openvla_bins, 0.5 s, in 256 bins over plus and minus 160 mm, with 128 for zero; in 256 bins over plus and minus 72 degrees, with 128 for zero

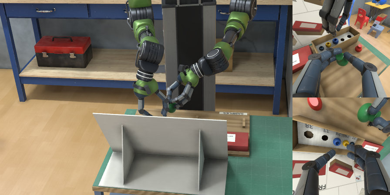R 42 62 1797, 39 86 34, 90 -44 7, 28, tips 0 -23 146, 12 22 147, -12 22 147. L 101 16 1874, -56 79 -24, -68 -27 68, 9, tips 0 14 144, 12 -7 143, -12 -17 147. Base. Camera 1074, -7 -86 -50

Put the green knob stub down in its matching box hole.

123 100 126 112 123 106 55 128 128 128 128 128 128 128 128 128 135 117 111 143 103 150 0 128 128 128 128 128 128 128 128 128 128 128 128
